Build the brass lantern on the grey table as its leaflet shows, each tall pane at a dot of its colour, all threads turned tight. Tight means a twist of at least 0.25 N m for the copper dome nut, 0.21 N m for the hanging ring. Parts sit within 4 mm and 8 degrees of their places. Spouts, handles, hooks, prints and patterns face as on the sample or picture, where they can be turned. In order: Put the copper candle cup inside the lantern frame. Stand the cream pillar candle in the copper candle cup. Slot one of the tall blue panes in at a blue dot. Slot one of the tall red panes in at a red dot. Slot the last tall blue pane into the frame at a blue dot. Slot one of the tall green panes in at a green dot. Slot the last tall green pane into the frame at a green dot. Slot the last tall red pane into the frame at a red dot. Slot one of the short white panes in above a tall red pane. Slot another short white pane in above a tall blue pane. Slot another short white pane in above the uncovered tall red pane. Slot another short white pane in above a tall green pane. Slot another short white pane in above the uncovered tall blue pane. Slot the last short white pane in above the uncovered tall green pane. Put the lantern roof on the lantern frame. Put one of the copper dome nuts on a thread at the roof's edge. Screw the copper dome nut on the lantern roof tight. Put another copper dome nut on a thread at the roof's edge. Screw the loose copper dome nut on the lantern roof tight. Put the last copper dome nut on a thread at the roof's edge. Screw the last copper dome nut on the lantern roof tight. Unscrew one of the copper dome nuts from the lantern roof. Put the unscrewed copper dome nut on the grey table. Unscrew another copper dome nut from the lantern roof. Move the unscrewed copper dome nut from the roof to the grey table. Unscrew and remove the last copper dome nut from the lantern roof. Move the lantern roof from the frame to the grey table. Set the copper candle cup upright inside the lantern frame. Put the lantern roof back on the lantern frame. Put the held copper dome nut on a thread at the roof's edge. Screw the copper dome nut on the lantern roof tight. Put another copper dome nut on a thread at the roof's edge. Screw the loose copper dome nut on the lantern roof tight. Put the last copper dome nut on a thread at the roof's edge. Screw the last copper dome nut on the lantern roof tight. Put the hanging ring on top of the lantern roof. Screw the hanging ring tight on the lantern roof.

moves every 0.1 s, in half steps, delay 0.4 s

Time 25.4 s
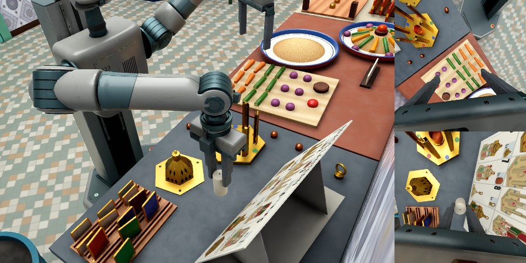C542 R501662390500600500576500435034e416595402 L537639522500600500451500587128e524587605

R524472630e533470559
R524474630e536472562
R526474630e538478562
R526476630e541482563
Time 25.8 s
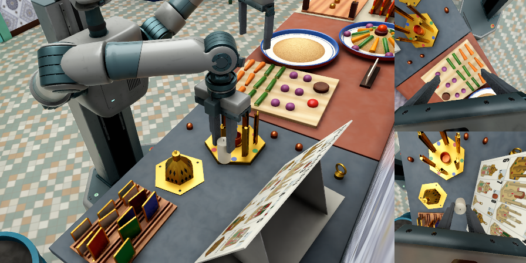C542 R505651408500600500576500435034e420587410 L537639522500600500451500587128e524587605

R526482628e541484565
R523490620e541488563
R516504595
R510516564
